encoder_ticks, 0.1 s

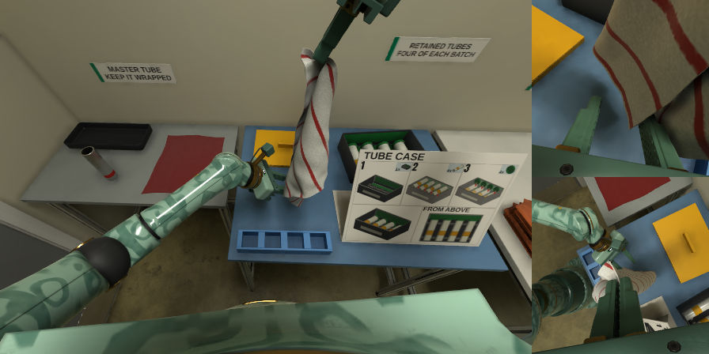R joints 121 41 -96 101 145 -93 19, 447 -122 518, 13 35 -93, 94 -35 0, 2. L joints 36 10 -55 79 75 -57 -20, 458 -94 138, 18 -75 -64, -97 -25 1, 40. Torso joints 471. Base. Camera 102 -6 679, 58 -5 -81, -8 -100 0
3429,2520,961,3197,3699,991,2262,2,2460,2163,1417,2952,2901,1403,1820,40,471,0,0,2048

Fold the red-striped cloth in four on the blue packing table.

3429,2520,961,3197,3700,991,2261,0,2472,2139,1417,2912,2904,1410,1802,40,471,0,0,2048
